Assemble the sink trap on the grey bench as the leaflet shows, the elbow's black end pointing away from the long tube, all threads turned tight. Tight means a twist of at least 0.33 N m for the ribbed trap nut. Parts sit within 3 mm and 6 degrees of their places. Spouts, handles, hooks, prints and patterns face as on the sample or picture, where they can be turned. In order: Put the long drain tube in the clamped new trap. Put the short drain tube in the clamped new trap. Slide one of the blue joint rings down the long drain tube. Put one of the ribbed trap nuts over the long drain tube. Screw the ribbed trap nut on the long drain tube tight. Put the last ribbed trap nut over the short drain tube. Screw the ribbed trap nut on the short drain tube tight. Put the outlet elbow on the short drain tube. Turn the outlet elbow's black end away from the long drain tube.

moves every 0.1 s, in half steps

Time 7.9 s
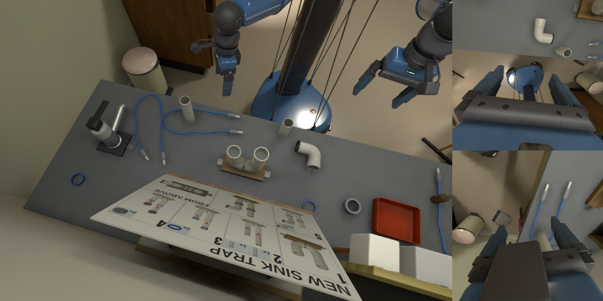C569 R496664375493599489523491403094e552619440 L597627334493600497407495536094e638596402

hold
L503500501500494500500
L503502501501484502500
L505504503503468503500
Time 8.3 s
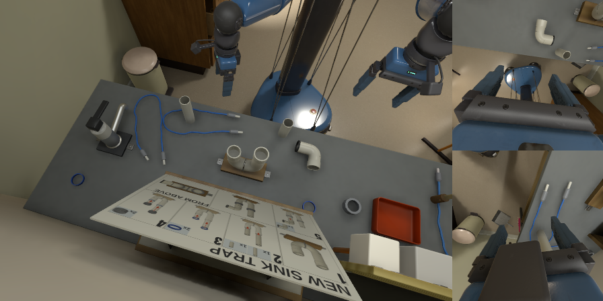C569 R496664375493599489523491403094e552619440 L597628335492600497404494527094e638596402

L508506506505450503500
R506498498499506498500 L511508509506436504500
R513498494499514496500 L513508508506428506500
R524496490498530494500 L513506508508426506500
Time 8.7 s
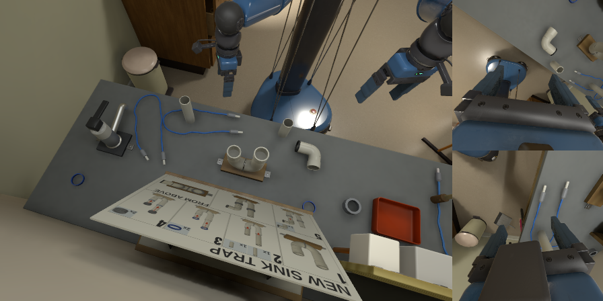C569 R498664374494599489518491402094e552619440 L599629336491600497402490485094e640599404

R539494483499546490500 L513508508510424505500
R551492477499560485500 L513508508509424503500
R558492473499568484500 L513508508508424504500
R561492474500572481500 L511508509508424506500
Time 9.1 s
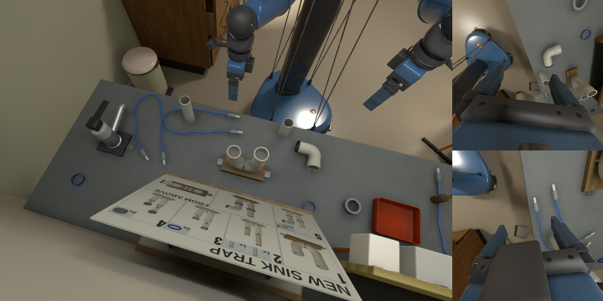C569 R510662369500600490468491406094e554619439 L602631338488599498432490428094e643601406

R562490476502572480500 L511506509511424507500
R562488476503572482500 L513506508511424507500
R562488476505574484500 L513506508510424505500
R564488477506574481500 L511506509512424505500
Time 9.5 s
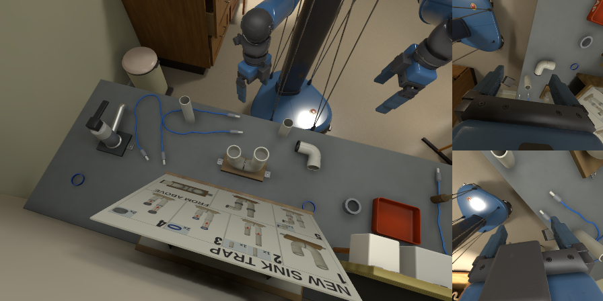C569 R522660364507599491426499432094e555619438 L605633340485599497477494403094e646604408

R564488477506572481500 L511506509513424506500
R563488475508572480500 L513506508513424508500
R562486476511572482500 L513504506511424509500
R563484473511572482500 L513506506513424508500
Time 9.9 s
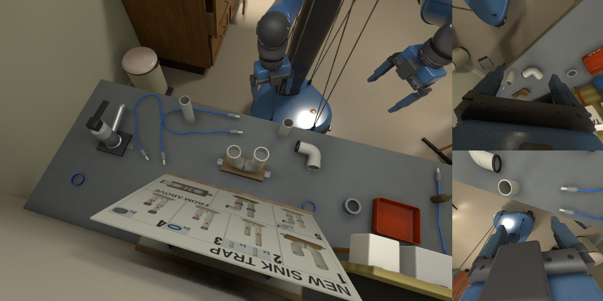C569 R538657358516598491402515488094e555619436 L608634341480598497541505409094e649606411

R565484473510572480500 L511506507513426508500
R565486473512572479500 L511506507513426508500
R565486473514572479500 L510506505514424510500
R565484473513570477500 L510506505514424512500
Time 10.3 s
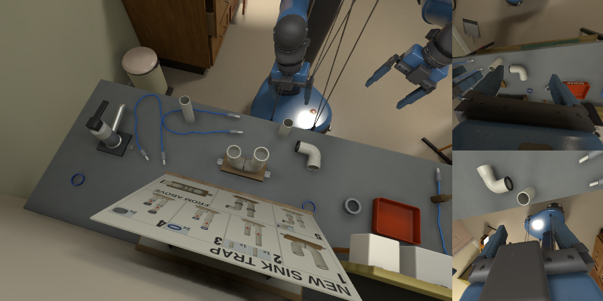C569 R552654352526596489414528542094e556618433 L610636343476597494583518447094e652608414

R564482471513570475500 L510506505514426512500
R563480469515570474500 L509506503514426512500
R563480469517568474500 L509506503515426514500
R565480468518568471500 L509506503516426516500
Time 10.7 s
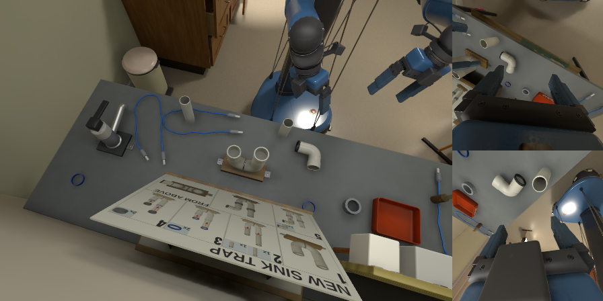C569 R566649345537592483453534582094e557618430 L612637343470595490595530502094e655611418

R565478468519566469500 L509506503516426518500
R563476469520564466500 L509506501516428518500
R562476471522564465500 L509506501516428518500
R560476472522560465500 L508504499518428522500
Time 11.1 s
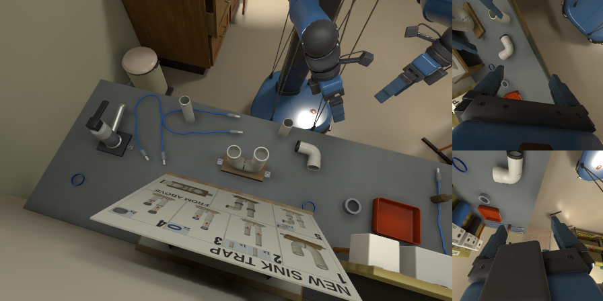C569 R580644338549584477506523597094e558617428 L614638344465592483574539555094e658614423

R556474473522554465500 L508504499516428524500
R546476479519546469500 L510504499516430524500
R537480484517536474500 L510504499519430525500
R526486489513526481500 L508504499519430527500
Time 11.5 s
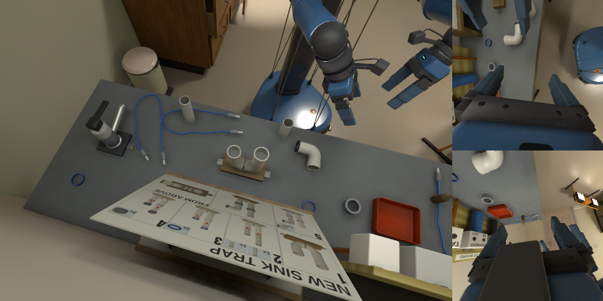C569 R589640334558577471538506592094e559617427 L616639343459588476533539586094e661616429

R516490493509516489500 L508502499518432530500
R509494495504508494500 L510500499519432532500
L510500499519434532500
L510498499519436532500
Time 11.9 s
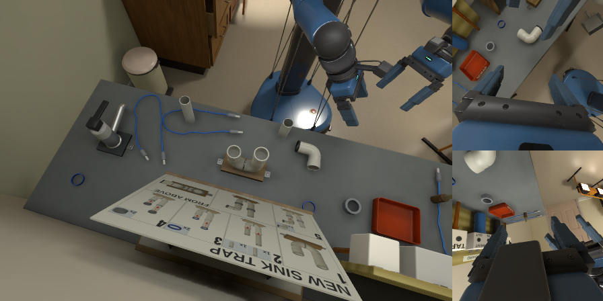C569 R592639332559575470545500589094e560617427 L618639343454581464471524593094e663618436

R499500503500500500500 L510498499517440534500
L510498499514450531500
L508498499512460523500
L506498500510472518500
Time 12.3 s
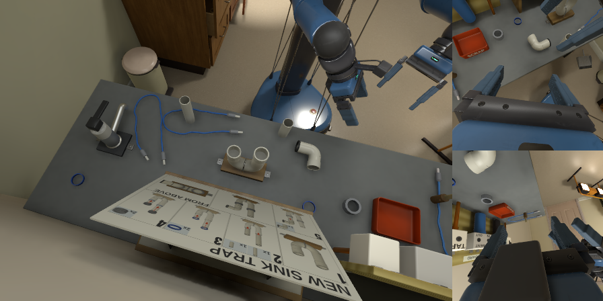C569 R592639333559575470545500589094e560617427 L620639343452576456439507579094e665619443

L504498499506482513500
L502498499502490508500
hold
L500500500500498500500
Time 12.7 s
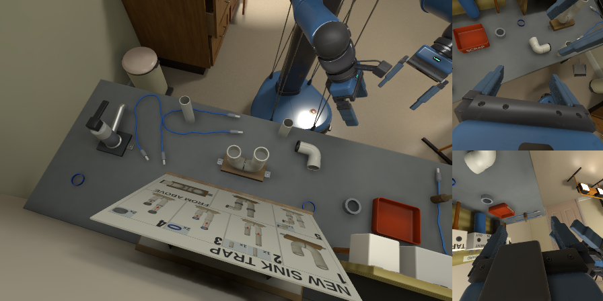C569 R592639332559575470545500589094e560617427 L621639343451574454432500573094e666619444

hold
hold
B500498500
B500493500
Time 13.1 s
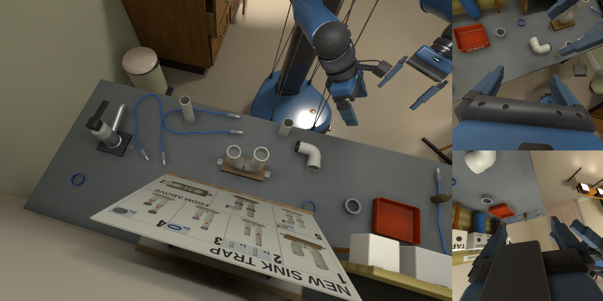C569 R591639333559575470545500589094e559617427 L621639343451574454431500573094e665619444

B501485500
B501477500
B502470500
R491500499 B502464500
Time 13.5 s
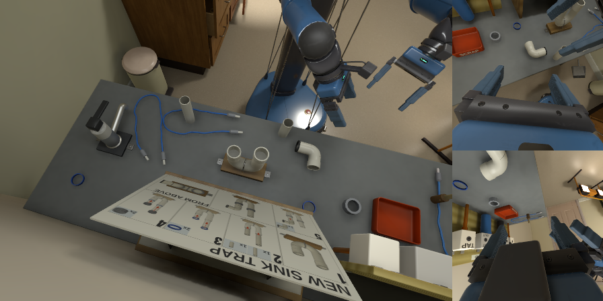C569 R581639331559575470545500589094e550617426 L610639341451574454431500573094e656619443

B502459500
B502454500
B503450500
B503446500
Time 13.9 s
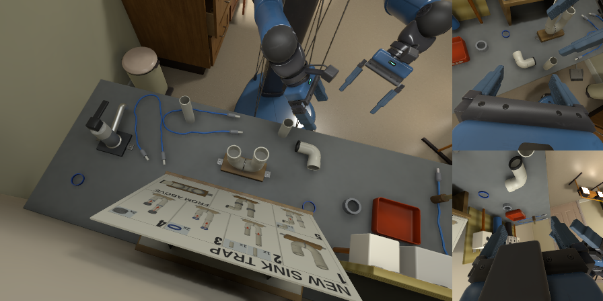C569 R563639329559575470545500589094e530617424 L592639339451574454431500573094e636619441

B503443500
B503441500
B503440500
B503440500
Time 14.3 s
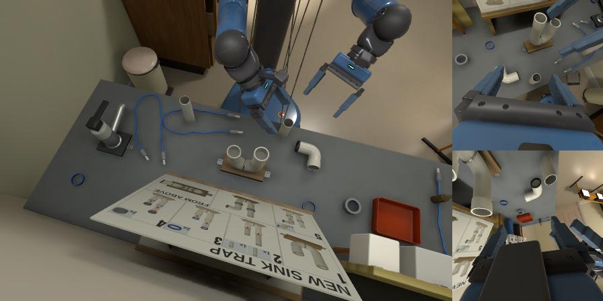C569 R533639326560575470545500589094e504617421 L562639336451574454431500573094e610619438

B503441500
B503443500
B503446500
B503449500
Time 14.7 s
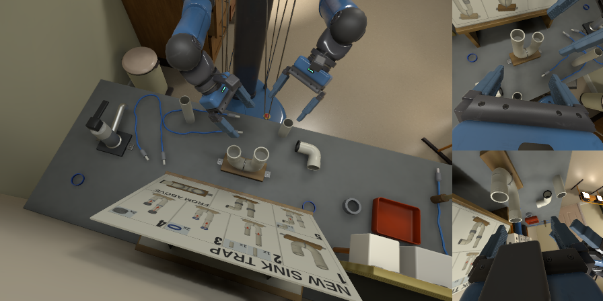C569 R508639323560574470545500589094e479617418 L537639333451574454431500573094e585619435

B503453500
B502458500
B502463500
R504498501500500500500 B501470500
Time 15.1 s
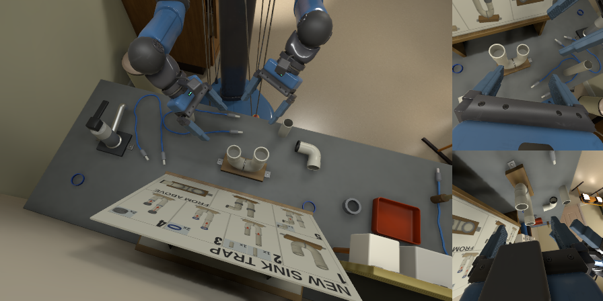C569 R490639321560574470545500589094e460617416 L519639331452574454431500573094e566619433

B501476500
B501484500
B501491500
R504500501
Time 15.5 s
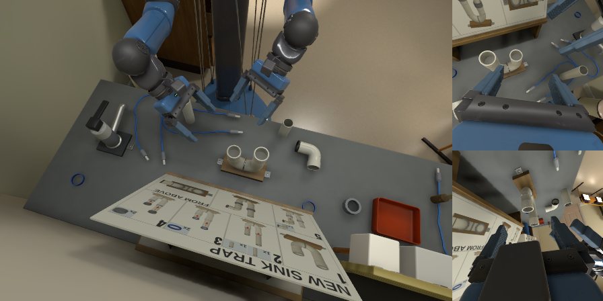C569 R483639321560574470545500589094e452617415 L513639331452574454431500573094e558619432

hold
hold
hold
hold
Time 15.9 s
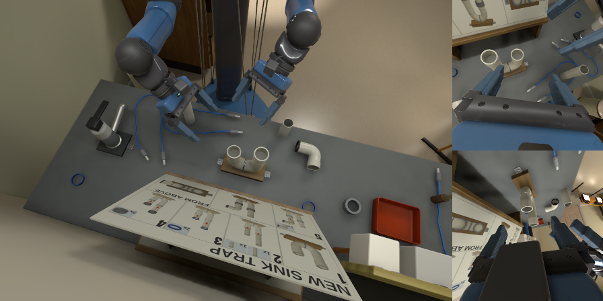C569 R485639321560575470545500589094e452617415 L514639331451574454431500573094e558619432

hold
R498502501 L498502501
R500512500e500512500 L500512500e500512500
R502526499e500526500 L502526499e500528500
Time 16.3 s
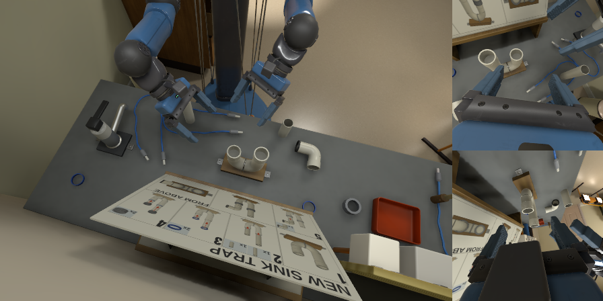C569 R484641321560574470545500589094e452618415 L513641331451574454431500573094e558620432

R502538499e500538500 L502538499e500538500
R500548500e501542502 L500548500e501542502
R500550500e501542502 L500550500e501542504
R500544500e501540502 L500542500e501540502
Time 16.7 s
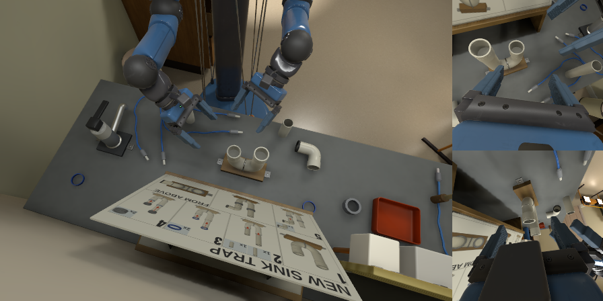C569 R484652321560574470545500589094e452627415 L513651331451574454431500573094e558629433

R500538500e500540500 L500538500e500540500
R501538502e500540500 L500538500e500540500
R500536500e500540500 L500538500e500540500
R500538500e500540500 L500538500e500540500
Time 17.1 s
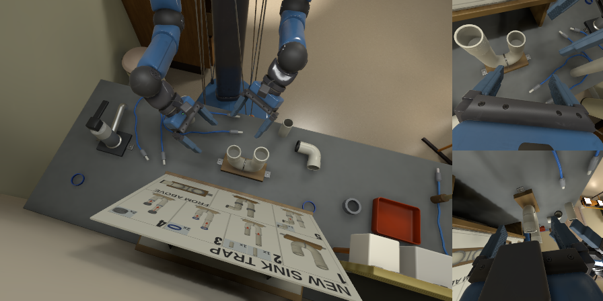C569 R484660321560574470545500589094e452636415 L513660331451574454431500573094e558638433

R500538500e500540500 L500538500e500540500
R500536500e500540500 L500534500e500540500
R500526500e499540496 L501526502e499540496
R500512500e499524496 L501512502e499524498
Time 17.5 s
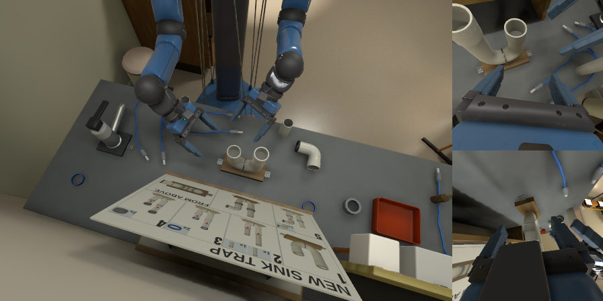C569 R484667321560574470545500589094e452645415 L513667331451574454431500573094e558647433

L500502500
hold
hold
hold
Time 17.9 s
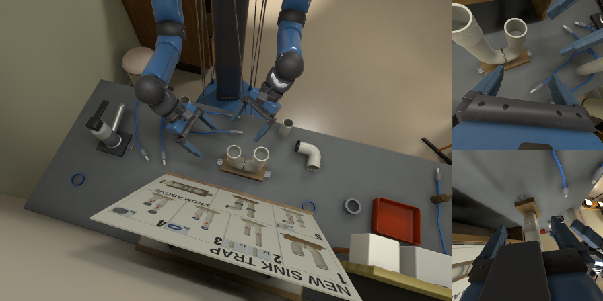C569 R484667321560574470545500589094e452645415 L513667331451574454431500573094e558647432

R492494496500504500500 L487498506500502500500
R481486487500510500500 L473492513498506501500
R467472475501520502500 L449484525499512503500
R453460467501530502500 L428478536499518504500
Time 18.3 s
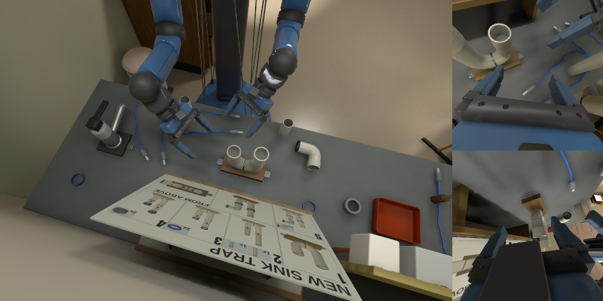C569 R480664318557575465552500585094e452645414 L507665334449573456435500576094e558647433

R443452462500534500500 L414472547499522503500
R440448458500536500500 L410470554497522503472
R438448457500538500500 L410466559497524505500
R438448457500538500500 L415464561499524504500
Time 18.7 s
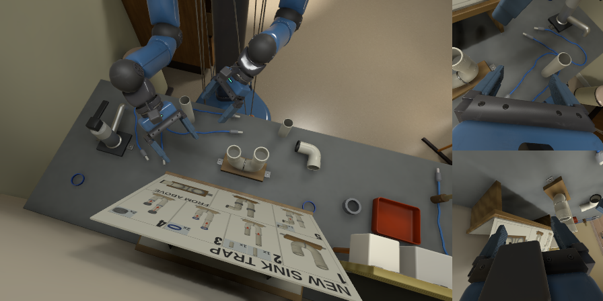C569 R466651307543575450576500565094e450643408 L485658347439571465451500587094e556647433

R438450459500538500500 L421464561497522505500
R443452462498534501500 L428470557497520505500
R452460469498528501500 L440488541499516504500
R461468477500522500500 L454508521499510504500
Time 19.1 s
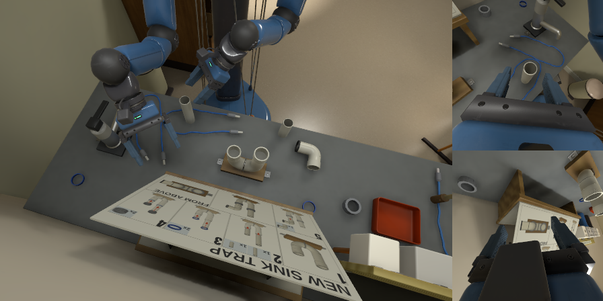C569 R454642300530575441589500545094e447641402 L471653357433569473462500593066e553647432

R474478483500516500500 L471518507
R486488490498510501500 L485516501
R494494496 L497508499
L500502500
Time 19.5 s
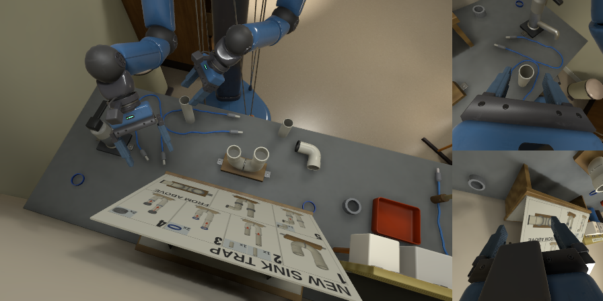C569 R451639298526574438592500539094e447640400 L468656358432568473463500593066e552647432

R501498502500500500500
L500500500
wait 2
L502500499
R503500501
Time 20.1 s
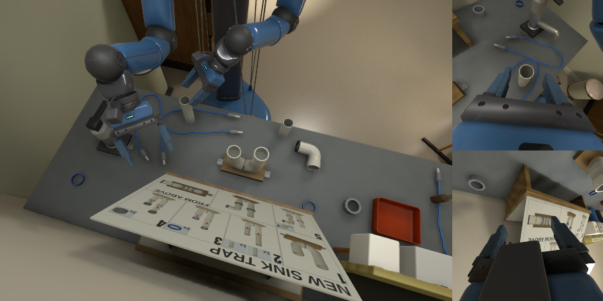C569 R451639298526574438592500539094e447640400 L468656357432568473463500593066e552647432

hold
hold
hold
L495510497
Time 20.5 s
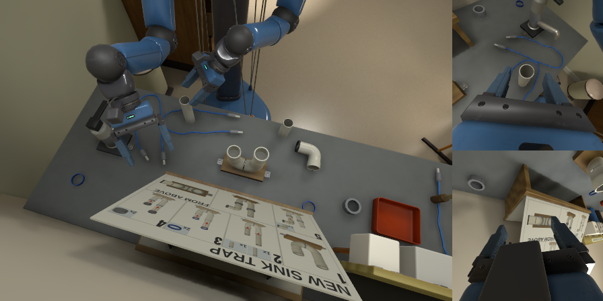C569 R451639298526574438592500539094e447640400 L468657357432568473463500593066e552647432

L490522495
L480534492
L475544489
L476546491
